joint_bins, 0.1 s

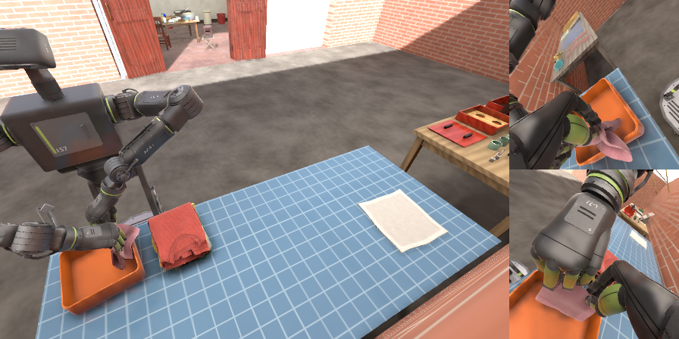R joints 86 18 -93 75 119 -60 -46, 477 41 931, -11 2 -99, -9 100 3, 2, tips 16 35 124, 21 52 126, 4 51 125, -13 47 122, -28 49 110. L joints 111 35 -123 118 97 -28 -10, 393 34 934, 10 2 -99, -10 100 1, 1, tips 12 -37 125, 20 -52 126, 5 -53 126, -13 -49 122, -28 -49 109. Torso joints 408. Base. Camera 1025 248 1607, -65 35 -68, 48 88 0

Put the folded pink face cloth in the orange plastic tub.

127 129 128 128 127 129 127 0 128 128 128 128 128 128 128 128 128 128 128 128 128 128 128 127 127 127 127 127 129 129 0 128 128 128 128 128 128 128 128 128 128 128 128 128 128 128 128 128 128 128
